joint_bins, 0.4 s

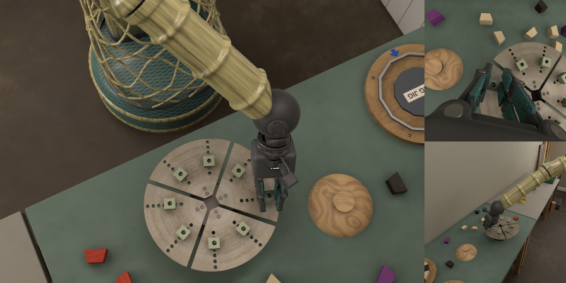R joints 139 2 29 97 116 42 87, 842 -31 157, 43 -17 -89, -37 -93 0, 22. Torso joints 587. Camera 1025 -251 1290, -29 14 -95, 42 91 0

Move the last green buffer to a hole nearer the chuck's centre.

132 134 122 139 121 121 131 0 128
